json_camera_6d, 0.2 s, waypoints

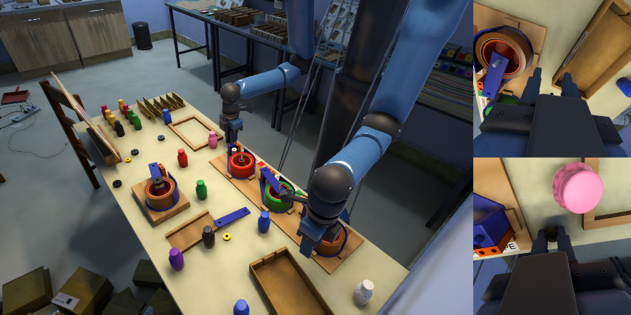R -23 -68 1124, 0 75 66, -62 -51 59, 20. L 185 219 665, 0 76 65, -71 47 -53, 37. Base. Camera 694, 0 -75 -66
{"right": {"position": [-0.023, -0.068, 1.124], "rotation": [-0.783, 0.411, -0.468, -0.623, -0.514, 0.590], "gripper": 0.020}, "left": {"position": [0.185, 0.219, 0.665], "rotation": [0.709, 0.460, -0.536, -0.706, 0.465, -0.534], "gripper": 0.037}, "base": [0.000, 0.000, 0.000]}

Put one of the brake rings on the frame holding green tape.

{"right": {"position": [-0.016, -0.098, 1.080], "rotation": [-0.777, 0.416, -0.473, -0.630, -0.511, 0.586], "gripper": 0.000}, "left": {"position": [0.185, 0.219, 0.665], "rotation": [0.702, 0.463, -0.541, -0.712, 0.459, -0.531], "gripper": 0.037}, "base": [0.001, 0.000, 0.000]}
